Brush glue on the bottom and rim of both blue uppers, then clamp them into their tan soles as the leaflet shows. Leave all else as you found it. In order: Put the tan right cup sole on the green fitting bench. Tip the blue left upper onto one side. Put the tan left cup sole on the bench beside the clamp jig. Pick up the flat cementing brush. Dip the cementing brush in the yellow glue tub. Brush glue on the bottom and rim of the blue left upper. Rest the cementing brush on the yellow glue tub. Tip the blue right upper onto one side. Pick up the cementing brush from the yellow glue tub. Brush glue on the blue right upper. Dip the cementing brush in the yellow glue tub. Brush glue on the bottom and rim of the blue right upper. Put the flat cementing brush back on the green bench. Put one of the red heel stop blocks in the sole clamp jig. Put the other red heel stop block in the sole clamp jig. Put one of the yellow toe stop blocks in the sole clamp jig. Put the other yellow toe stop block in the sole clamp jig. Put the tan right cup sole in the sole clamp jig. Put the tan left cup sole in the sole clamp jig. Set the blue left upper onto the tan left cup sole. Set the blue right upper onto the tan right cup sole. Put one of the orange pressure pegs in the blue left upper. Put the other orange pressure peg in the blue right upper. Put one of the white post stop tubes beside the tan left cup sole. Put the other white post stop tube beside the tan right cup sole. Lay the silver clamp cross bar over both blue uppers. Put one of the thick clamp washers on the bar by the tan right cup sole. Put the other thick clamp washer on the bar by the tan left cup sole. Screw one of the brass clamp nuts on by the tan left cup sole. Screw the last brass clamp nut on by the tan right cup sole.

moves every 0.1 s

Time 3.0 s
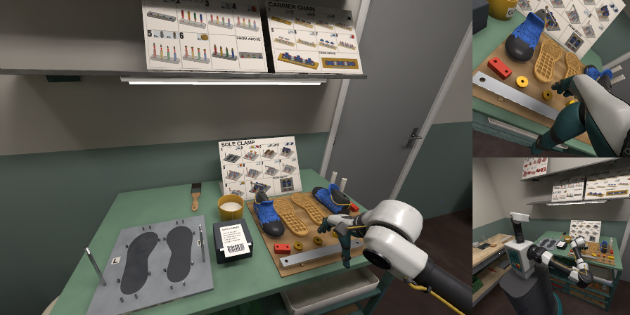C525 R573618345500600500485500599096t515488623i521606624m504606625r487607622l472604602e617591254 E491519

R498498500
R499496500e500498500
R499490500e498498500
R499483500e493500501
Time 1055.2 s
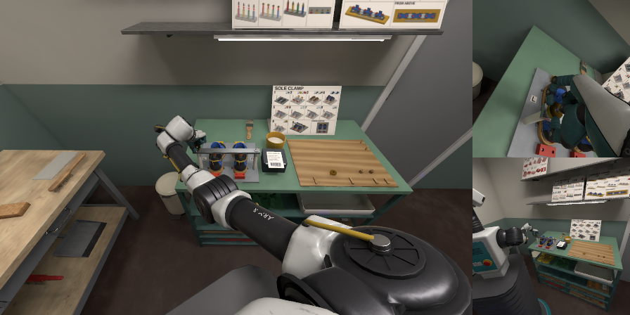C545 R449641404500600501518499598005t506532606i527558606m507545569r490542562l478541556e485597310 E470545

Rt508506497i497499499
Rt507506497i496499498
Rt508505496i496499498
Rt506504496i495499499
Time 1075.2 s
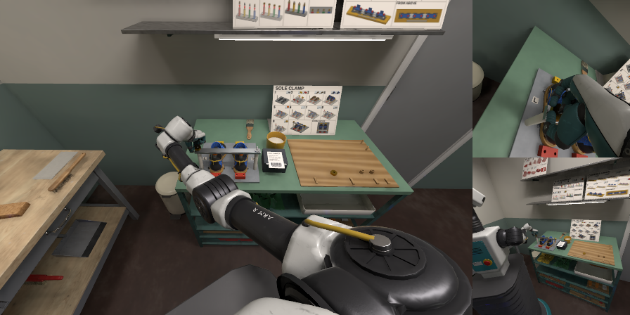C545 R449641404500600501518499598000t518536603i520559605m507545569r490542562l478541556e486597309 E470545

Rt503501500
Rt500491503i498510503
Rt500490503i498512503
Rt498491501
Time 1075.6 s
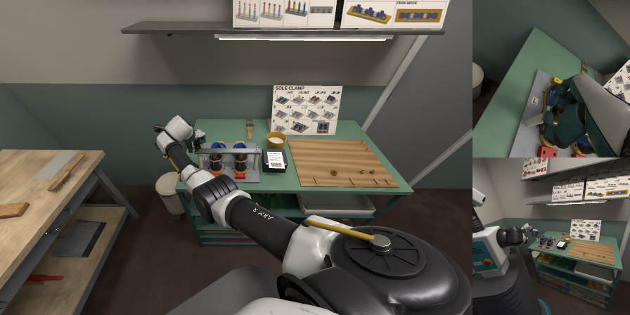C545 R449641404500600501518499598010t520530605i518565607m507545569r490542562l478541556e486597309 E470545

Rt494496500i504505501
Rt488500500i510499500
Rt485502501i513496500
Rt489504500i510495499
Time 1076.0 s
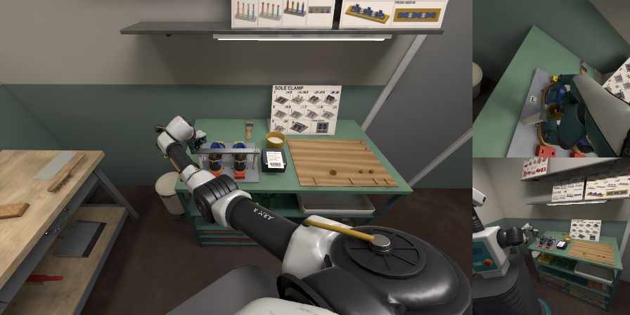C545 R449641404500600501518499598014t509527606i527568608m507545569r490542562l478541556e485597309 E470545

Rt496506499i503493499
Rt503510498i497491498
Rt506512497i494490497
Rt507509498i496494498
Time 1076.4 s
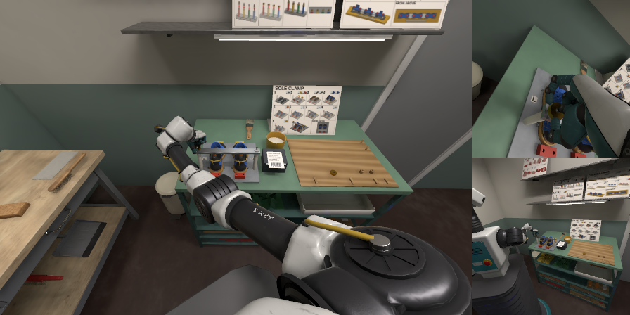C545 R449641404500600501518499598006t506531606i528558606m507545569r490542562l478541556e486597310 E470545

Ri497498499
Rt506507497i497499499
Rt506506497i496500499
Rt507506496i496500499
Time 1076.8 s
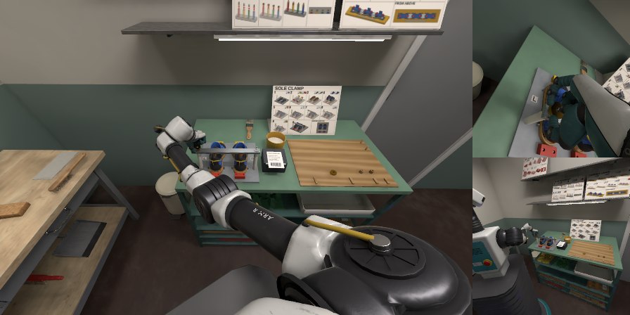C545 R449641404500600501518499598003t511533607i525558606m507545569r490542562l478541556e485597310 E470545

Rt506504496i495500499
Rt505503497i496500500
Rt505503497i497500500
hold
